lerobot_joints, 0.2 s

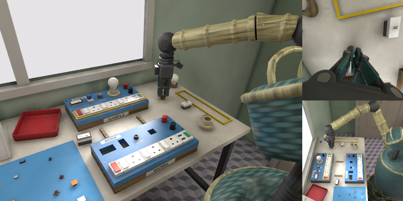R joints 150 15 41 96 -31 -72 146, 697 -20 43, 0 0 -100, -98 21 0, 5. Torso joints 223. Camera -81 334 509, 80 -30 -52, -32 -94 5
{"j1.pos": 149.8, "j2.pos": 14.6, "j3.pos": 41.2, "j4.pos": 95.8, "j5.pos": -31.4, "j6.pos": -71.6, "j7.pos": 146.1, "grip.pos": 5, "t1.pos": 223.0}

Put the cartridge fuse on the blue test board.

{"j1.pos": 149.8, "j2.pos": 14.6, "j3.pos": 41.2, "j4.pos": 95.7, "j5.pos": -31.4, "j6.pos": -71.7, "j7.pos": 146.0, "grip.pos": 2, "t1.pos": 223.0}
